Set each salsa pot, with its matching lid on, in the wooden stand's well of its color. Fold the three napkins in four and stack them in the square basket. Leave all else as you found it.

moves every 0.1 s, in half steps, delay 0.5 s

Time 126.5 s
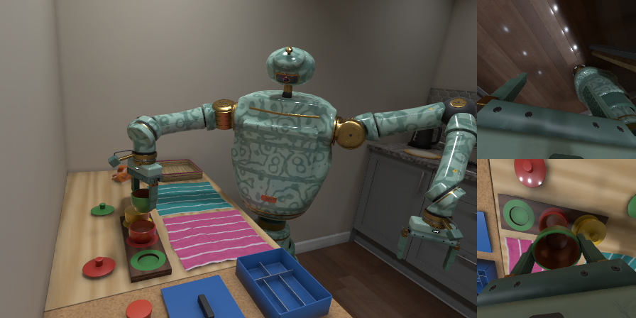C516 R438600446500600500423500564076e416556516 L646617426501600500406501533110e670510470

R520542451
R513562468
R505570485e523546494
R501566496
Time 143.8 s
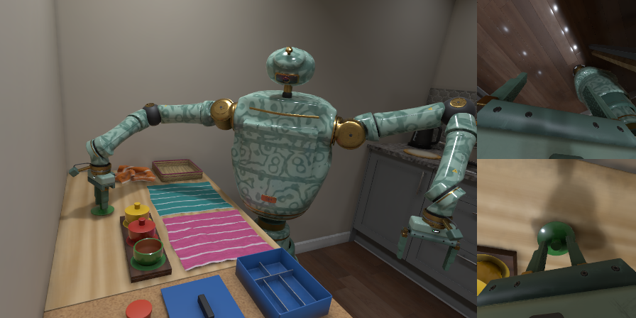C516 R386628490500600500424500564037e413549553 L646617427501600500406501533110e670510470

R500498500500500500496
hold
R500498500500500500496
hold
R502500500500500500496
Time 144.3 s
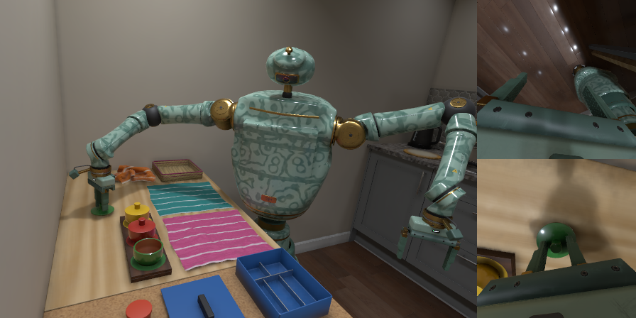C516 R386630490500600500423500564037e413550552 L646617427501600500406501533110e670510470

hold
R500500502500500500496
hold
R500498502500500500496
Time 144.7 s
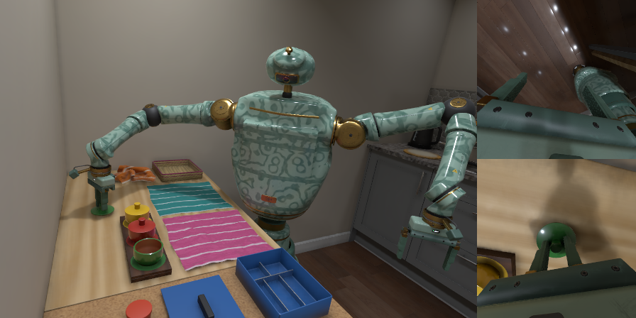C516 R386630490500600500423500564029e413550552 L646617427501600500406501533110e670510470

hold
hold
hold
hold
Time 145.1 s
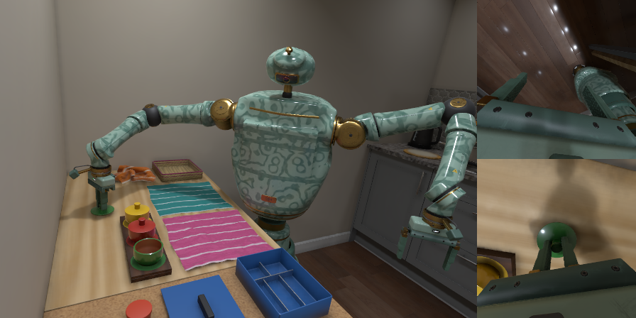C516 R386630490500600500423500564021e413550552 L646617427501600500406501533110e670510470

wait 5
R500478500
R500456500
R502434500
R502420502
R502416500
R505418495
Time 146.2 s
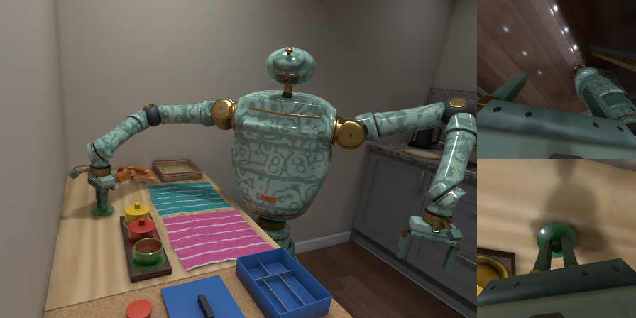C516 R386629490500600500423500564020e413549552 L646617427501600500406501533110e670510470

R517426481
R532440465
R545464451
R552484442
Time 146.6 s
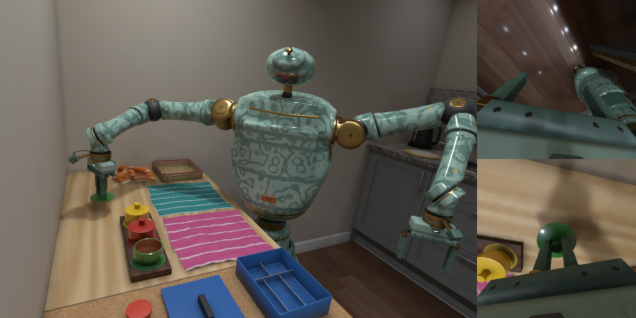C516 R386614490500600499423500564020e413544555 L646617427501600500406501533110e670510470

R557496437
R557500437
R557500438
R557498438
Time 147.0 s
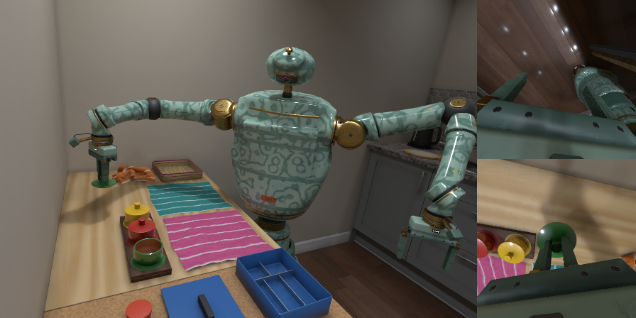C516 R391600484500600500423500564020e413543554 L646617427501600500406501533110e670510470

R557498437
R557500437
R557500438
R559498439498500500500
